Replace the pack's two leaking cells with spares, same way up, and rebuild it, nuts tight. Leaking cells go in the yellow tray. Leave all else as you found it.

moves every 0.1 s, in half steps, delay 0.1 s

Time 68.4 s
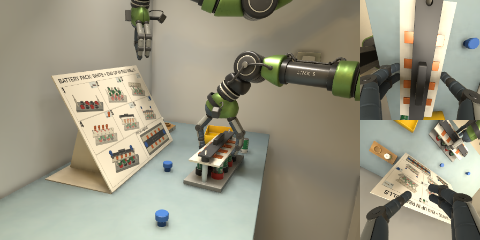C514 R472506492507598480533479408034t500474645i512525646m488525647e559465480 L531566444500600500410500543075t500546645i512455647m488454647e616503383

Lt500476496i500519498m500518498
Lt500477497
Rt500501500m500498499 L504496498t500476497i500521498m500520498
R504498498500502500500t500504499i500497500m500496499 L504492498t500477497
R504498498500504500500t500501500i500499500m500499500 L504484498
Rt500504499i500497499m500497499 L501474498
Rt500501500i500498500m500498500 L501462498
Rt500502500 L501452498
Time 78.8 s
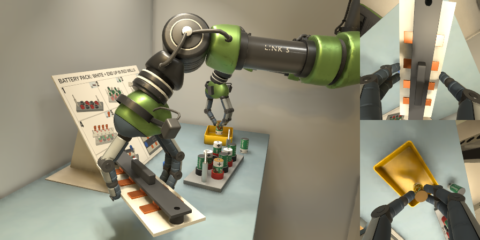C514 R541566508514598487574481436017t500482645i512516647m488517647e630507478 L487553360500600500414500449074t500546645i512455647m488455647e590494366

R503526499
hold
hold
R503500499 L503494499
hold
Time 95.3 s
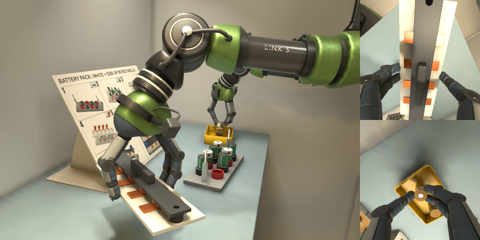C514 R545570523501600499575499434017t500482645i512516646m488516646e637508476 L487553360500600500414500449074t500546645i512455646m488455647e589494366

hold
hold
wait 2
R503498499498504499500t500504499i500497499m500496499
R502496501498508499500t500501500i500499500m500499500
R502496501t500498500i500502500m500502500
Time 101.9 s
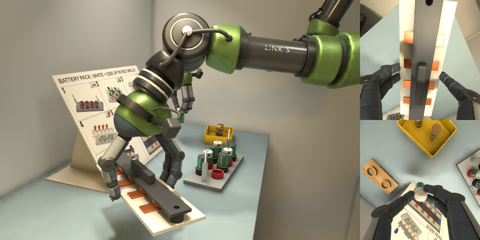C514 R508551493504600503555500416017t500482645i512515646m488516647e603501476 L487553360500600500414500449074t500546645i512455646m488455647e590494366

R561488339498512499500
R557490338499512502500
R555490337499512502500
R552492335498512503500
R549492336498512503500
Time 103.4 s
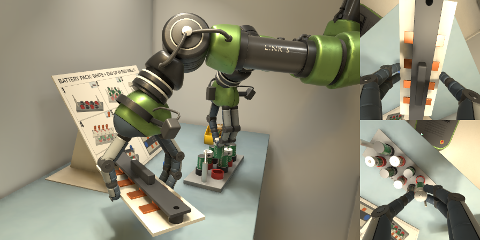C514 R529554427500600501541501409017t500482645i512515646m488516647e610501457 L487553360500600500414500449074t500546645i512455646m488455647e590494366

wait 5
R501500503
hold
hold
hold
R502504504
R502514504501500498500
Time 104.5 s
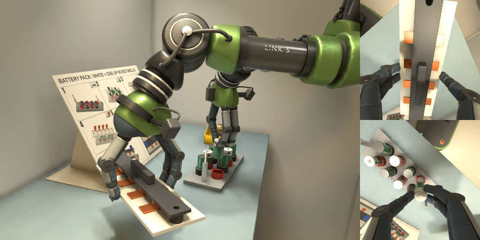C514 R529555427500600500541501409017t500482645i512515646m488516647e610501457 L487553360500600500414500449074t500546645i512455646m488455647e590494366

R504532505
R502546504501500498500
R503556502501500498500
R503558502
R502548501
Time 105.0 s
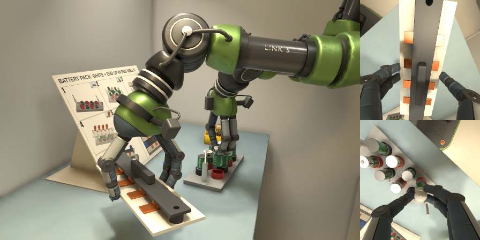C514 R529562427501600501540501409017t500482645i512515646m488516647e609501457 L487553360500600500414500449074t500546645i512455646m488455647e590494366

R503536502
R503524502
Ri500490497
hold
hold
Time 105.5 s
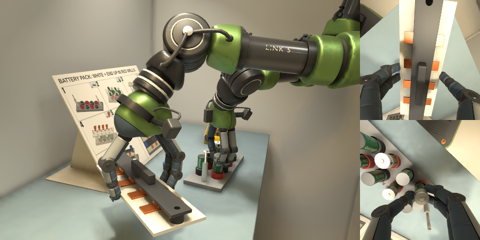C514 R529568427501600501541501409016t500483644i512517647m488515646e608501456 L487553360500600500414500449074t500546645i512455646m488455647e590494366

R504504505
hold
R504502505
R504498505498500499500
R504494505496500500500
R502492504492500498500
R502492504488500497500
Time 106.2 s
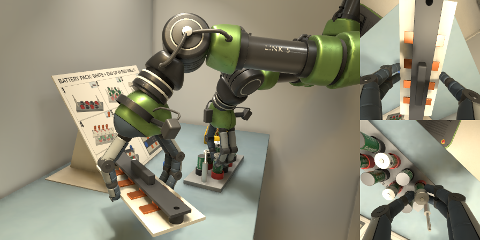C514 R529568427501600500541500409016t500482645i512517647m488515646e609501457 L487553360500600500414500449074t500546645i512455646m488455647e590494366

R502492501485500498500i500490496m500494498
R502494501488500497500
hold
R503496499496500500500
hold
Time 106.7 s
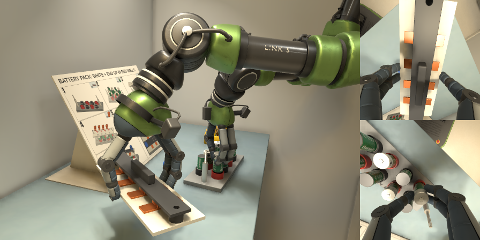C514 R529567427504600493540492409016t500482645i512516647m488515646e609502458 L487553360500600500414500449074t500546645i512455646m488455647e590494366

R502498501
hold
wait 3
R503500502
R503502502
R503506502
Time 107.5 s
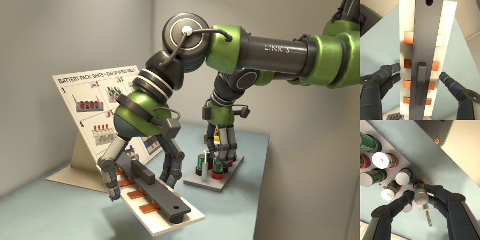C514 R529567427503600492540491409016t500482645i512516647m488515646e609502459 L487553360500600500414500449074t500546645i512455646m488455647e590494366

R503508502
R503510502
R502512501
R502512501
R502512501
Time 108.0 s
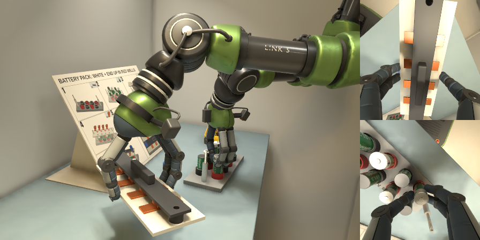C514 R529569427503600492540491409016t500482645i512516647m488515646e609502458 L487553360500600500414500449074t500546645i512455646m488455647e590494366

R503510502
R503510502
hold
hold
R502500501
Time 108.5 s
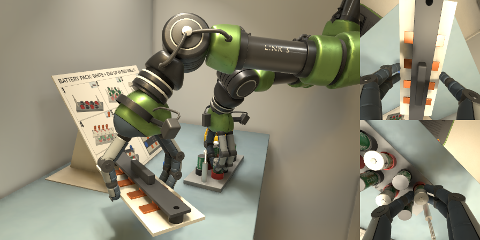C514 R529571427503600492540491409016t500482645i512516647m488515646e609501458 L487553360500600500414500449074t500546645i512455646m488455647e590494366

hold
hold
R502500501500506500500t500506498i500492497m500496499
R502498501500508500500t500502500i500497499m500499500
R502498501500508500500t500499500i500501500m500501500
Rt500498500i500502500m500502500 L502496504
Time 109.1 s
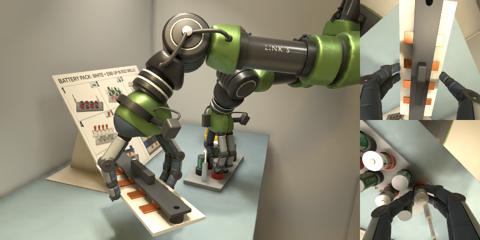C514 R529571427503600492538491408017t500482645i512517647m488515647e608501458 L487553360500600500414500449074t500546645i512455646m488455647e590494366

Rt500497500i500503500m500503500 L509494512
R503496502 L517494526500502500500
R503482502 L530492551500510500500
R503464502i500502500m500503500 L542492574500518500500
R502444504 L551490593500526500500
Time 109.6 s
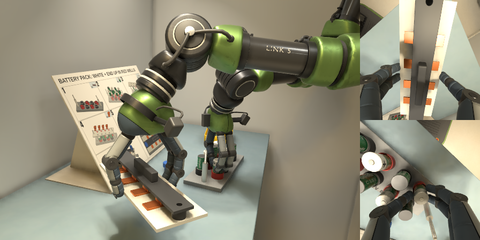C514 R529570427503600492537491407023t500479645i512520647m488518647e608501458 L490553364500600500413500451074t500546645i512455646m488455647e593496368

R500434512500496500500 L558490602501530498500
R488436539498480499500 L559488608501532498500
R474446575498462496500t500499500 L559488608503534499500
R453462610496444495500 L559488608502536501500
R440476632496432495500 L559490608502538501500
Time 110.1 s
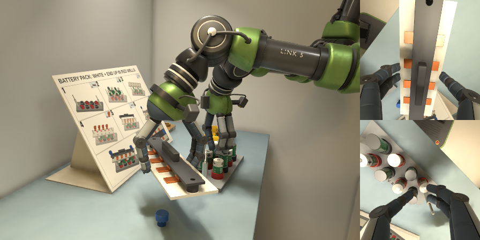C514 R526559433505599491548490413026t500478645i512521647m488521647e610502462 L501551385500600500405500470074t500546645i512455646m488455647e603500373

R428486644495428497500 L559488608500538500500
R422490647495426497500 L559490608501538498500
R420492646497426498500 L560490606501538498500
R421494641497428498500 L560490606503538499500
R432504622498438499500 L559490605503538499500
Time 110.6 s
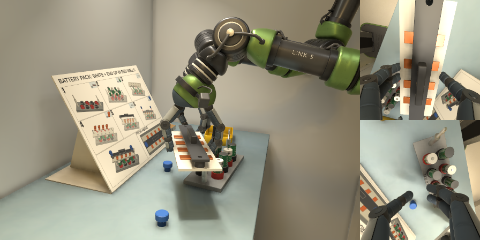C514 R511556461514599492583484446026t500478645i512521647m488521647e603501471 L512550406500600500400500496074t500546645i512455646m488455647e611503376

R447512597498450499500 L560490606503538499500
R469524560 L559492605501538498500
R486530531500484500500 L560494606500538500500
R497524510 L560498603502538501500
L558502602503538499500t500476497m500518497
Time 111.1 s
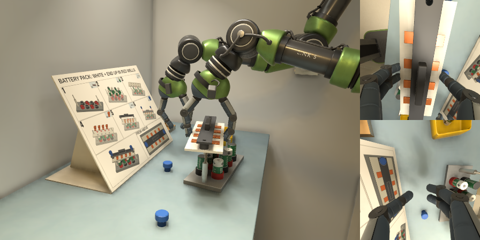C514 R502560477517598495594482471026t500478645i512521647m488521647e596498475 L523549428501600500403501523074t500546645i512455646m488455647e614503380

L553510590503534499500
R504500498 L542520574501528498500
L528526547501518498500
L516526524
L508518507502504501500
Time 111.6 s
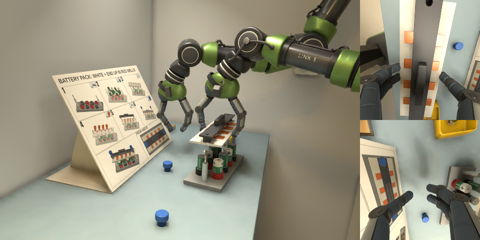C514 R502562477517598495594483471026t500478645i512521647m488521647e596498475 L531553444501600501409501542074t500546645i512455646m488455646e615503383

hold
hold
hold
hold
hold
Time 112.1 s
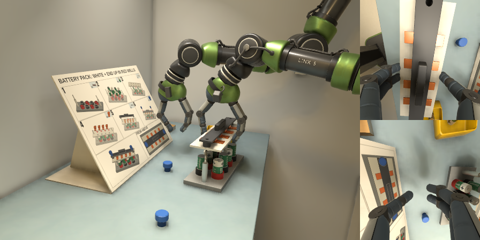C514 R502562477517598495594483471026t500478645i512521647m488521647e597498475 L532555444501600501410500543074t500546645i512455646m488455646e616503383

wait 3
R502496497 L500496496
R501496494
hold
R502498497
hold
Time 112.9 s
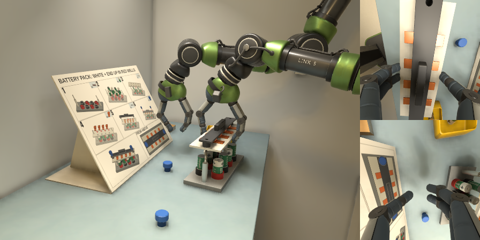C514 R502561477517598495594483471026t500478645i512521647m488521647e596498475 L532555444501600501410500543074t500546645i512455646m488455646e616503383

hold
L503496499
L503498499497500501500
L503502499495500501500
L503506499
L503510499
L504510498
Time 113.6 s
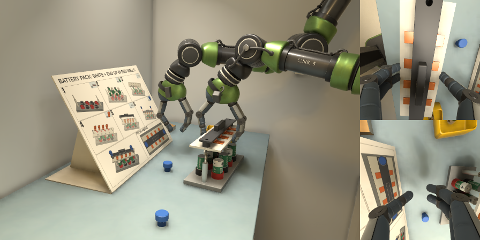C514 R502562477517598495594483471026t500478645i512521647m488521647e596498475 L531556444500600499410501543074t500546645i512455646m488455646e615503383

L504510498
L504510498
L503512499
L503512499
L503512499
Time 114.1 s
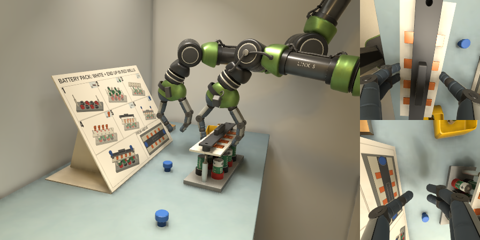C514 R502562477517598495594483471026t500478645i512521647m488521647e596498475 L532560444501600499410501543074t500546645i512455646m488455646e615503383

L503510499
L501512498
L501512498
L501512498
L503510499502500501500
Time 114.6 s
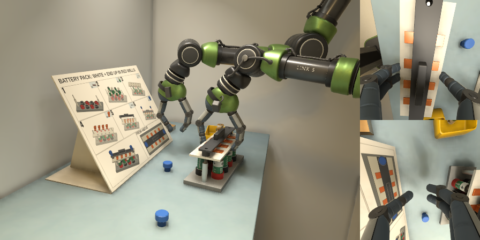C514 R502562477517598495594483471026t500478645i512521647m488521647e596498475 L532563444501600499410501543074t500546645i512455646m488455646e615503383

L504510498
L504512498
L504512498
L501508498
hold
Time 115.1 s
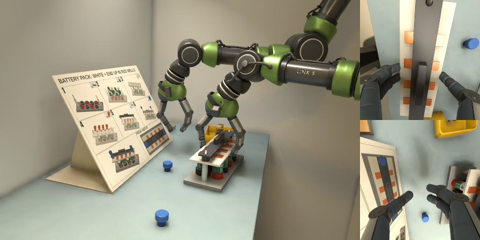C514 R502562477517598495594483471026t500478645i512521647m488521647e596498475 L532566444500600499410501543074t500546645i512455646m488455646e615503383

L503502499
L503496499
hold
hold
hold
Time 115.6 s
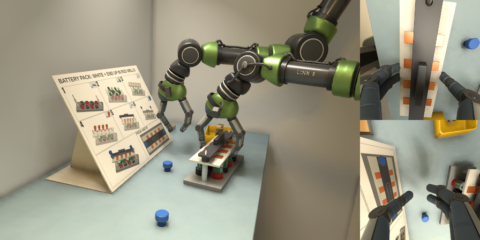C514 R502562477517598495594483471026t500478645i512521647m488521647e596498475 L532566444500600499410500543074t500546645i512455646m488455646e615503383

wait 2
L501498498500502500500t500488499i500510499m500509499
Lt500499500i500500501m500500501
L501498498500504500500t500502500i500499500m500499500
L504498498500502500500t500503500i500498500m500497500
Lt500504500i500497500m500497500
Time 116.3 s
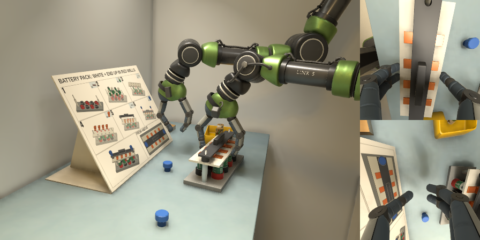C514 R502562477517598495594483471026t500478645i512521647m488521647e596498475 L532566444500600499410500544078t500548645i512453647m488453646e615503383

Lt500507500i500493500m500493500
L501500498t500505500i500494500m500494500
L501496498t500503500i500496500m500496500
L501482498500498500500m500499500
L503466499500496500500
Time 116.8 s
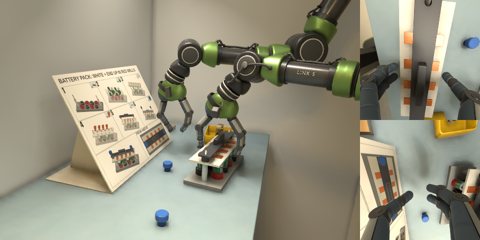C514 R502562477517598495594483471026t500478645i512521647m488521647e596498475 L532566444500600499410501544090t500554645i512447647m488447646e615503383

L503452499
L503450499
L503460499
hold
hold
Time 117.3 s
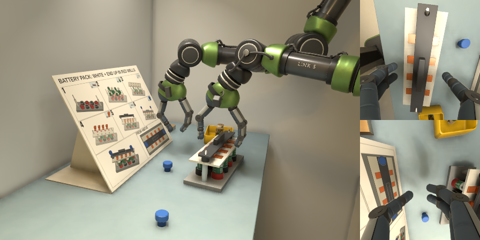C514 R502562477517598495594483471026t500478645i512521647m488521647e596498475 L532558444500600499409500542090t500554645i512447647m488447646e616503383

hold
L501498498
hold
Rt500494500i500506500m500506500 L496498491499498497500t500491500i500509500m500509500
R503498499500502500500 L488496477499492495500t500488500i500512500m500513500
R503498499500504500500i500505500 L472490453497472486500t500488500i500512500m500512500
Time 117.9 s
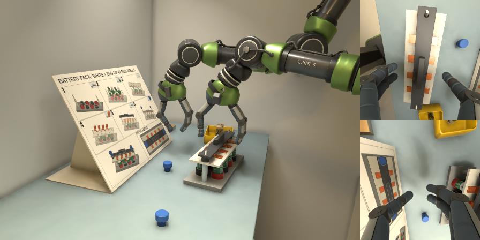C514 R502562477517598495594483471031t500475645i512524647m488523647e596498475 L531557443501600499409501542083t500551645i512450647m488450646e615503383

L453482426495442474500t500488500i500512500m500512500
R499500490500500500500 L442478410495410465500t500488500i500512500m500512500
R496502475500496500500 L436480404499386462500t500488500i500512500m500512500
R490508443500490500500 L441486407504370465500t500498500i500502500m500502500
R485514405500482500500 L446492412507362472500t500491498i500507499m500507499
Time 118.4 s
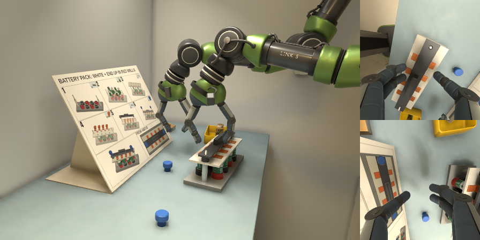C514 R502562475517598495594482471038t500472645i512527647m488527647e596498474 L522554429521598504402521494047t500533646i512468647m488468647e602498385

R479518371500472500500 L453496419509358477500t500498500i500501500m500501500
R476518348500464500500 L457500423510356483500t500490498i500507499m500507499
R478520354500464500500 L460502430511356490500t500499501i500502501m500502501
R481524375499468502500 L464506435510354494500t500495499i500505499m500505499
R489530412499478502500 L468508441508354498500t500488497i500511498m500510498
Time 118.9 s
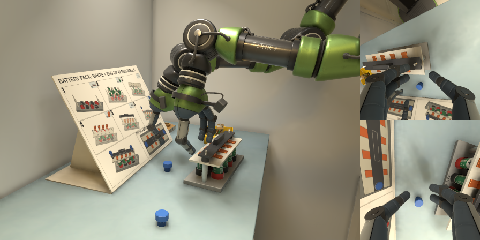C514 R497566450518598499598482490038t500472645i512527647m488527647e588493464 L513554414516593533454536419037t500526645i512472646m488473646e594495380

R495536450 L470510445505354499500t500502501i500501500m500500501
R500532481 L472512449505356499500i500498501m500497501
R502520497499498502500 L476512451503356499500
L478514454501356498500
L479514457499356497500m500499500
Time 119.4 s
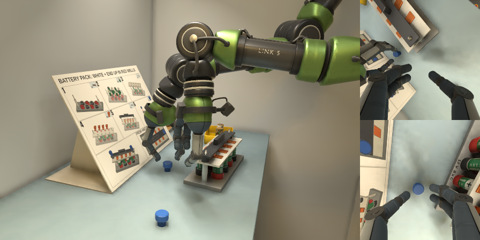C514 R496572441518598500598482498038t500472645i512527647m488527647e585490462 L506556404479591535543541419037t500527646i512474647m488473647e594495376

L481514458498356496500i500499500
L480512460498356496500
L481512461499356495500
L480512463500356493500
L482514464502356492500
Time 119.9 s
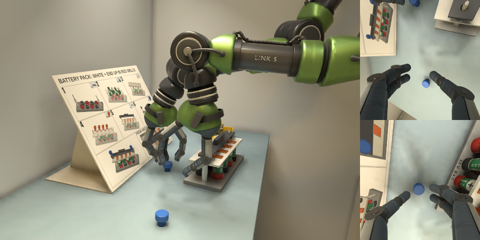C514 R496572441517599500599483498038t500472645i512527647m488527647e585490462 L500559395462592502592538493038t500528646i512473647m488473647e589493376

L482514464503354490500
R503498499 L484514465505354491500
L485514466510354492500
L485514466511354493500
L488514465515354495500
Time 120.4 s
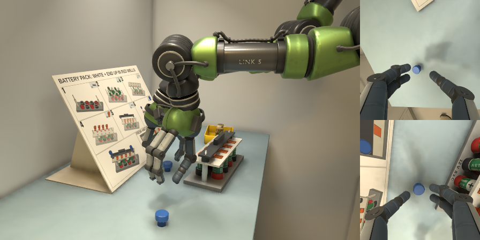C514 R496572441517599500599483498038t500472645i512527647m488527647e585490462 L497563387481595474557532576038t500528646i512473647m488473647e581488374

L488514465515354498500
L493516465518354501500
L493518468516362505500
L498522473515380506500
L498526480512410507500
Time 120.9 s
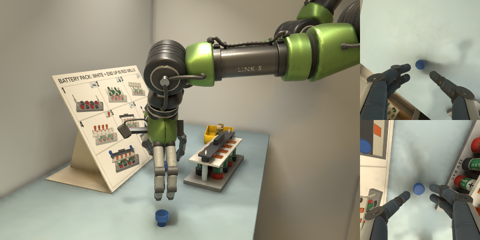C514 R496572441517599500598483498038t500472645i512527647m488527647e585490462 L495567380508597479466522591038t500528646i512473647m488473647e581488369

L500532488509446505500
L503530495
L503520499501490503500
hold
hold
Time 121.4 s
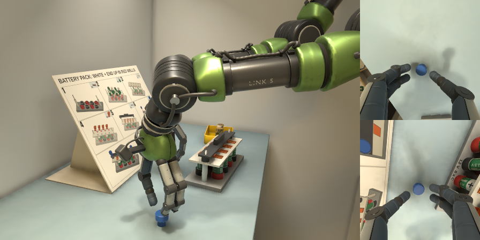C514 R496572441517599500598483498038t500472645i512527647m488527647e585490462 L494572378511598487438517577038t500528646i512473647m488473647e583489368

hold
hold
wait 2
R503498502 L503498502
R502498504
hold
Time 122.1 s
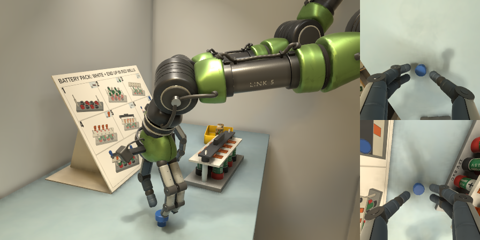C514 R496572441517599500599483498038t500472645i512527647m488527647e585490462 L494572378511599486438517576038t500528646i512473647m488473647e583490368

hold
hold
R502508501t500504500i500495500m500496500 L504508500t500495500i500504500m500504500
R502520501m500495500 L504518500t500494500i500505500m500505500
R501528503t500504500i500494500m500495500 L503526502i500505500m500505500
R501528503t500504500i500494500m500495500 L503528502t500494500i500505500m500505500
